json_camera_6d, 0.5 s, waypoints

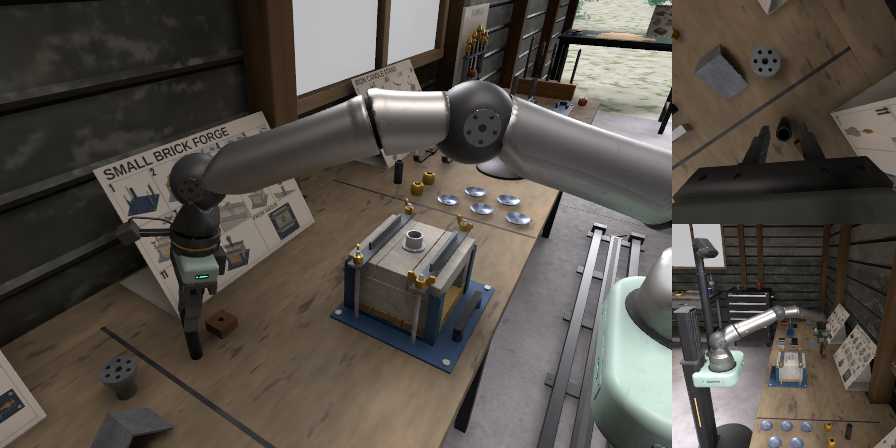R -231 141 659, -21 89 41, -46 -46 76, 40. Base. Camera 556, 0 -86 -52
{"arm": {"position": [-0.231, 0.141, 0.659], "rotation": [-0.861, 0.025, -0.508, -0.461, -0.458, 0.760], "gripper": 0.040}, "base": [0.000, 0.000, 0.000]}

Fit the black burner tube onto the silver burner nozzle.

{"arm": {"position": [-0.232, 0.143, 0.660], "rotation": [-0.857, 0.028, -0.515, -0.469, -0.457, 0.756], "gripper": 0.025}, "base": [0.000, -0.001, 0.000]}
